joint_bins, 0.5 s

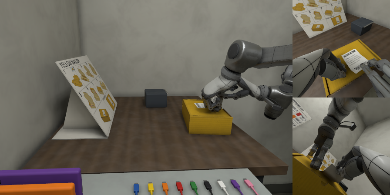R joints 7 9 -51 80 -97 -61 105, 571 -31 118, 86 -17 -48, 49 2 87, 0, tips 18 45 134, 27 56 136, 6 56 134, -11 47 60. L joints 46 37 -70 100 43 -58 80, 600 42 84, -32 -34 -89, -95 7 31, 0, tips 17 -45 135, 26 -56 135, 6 -52 133, -11 -43 69. Torso joints 858. Base. Camera 799 795 315, 10 -96 -26, -99 -10 1

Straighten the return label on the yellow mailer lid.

129 128 130 133 132 131 121 0 128 128 128 128 128 128 128 128 128 128 128 128 128 128 128 128 128 128 128 0 128 128 128 128 128 128 128 128 128 128 128 128 128 128 128 128
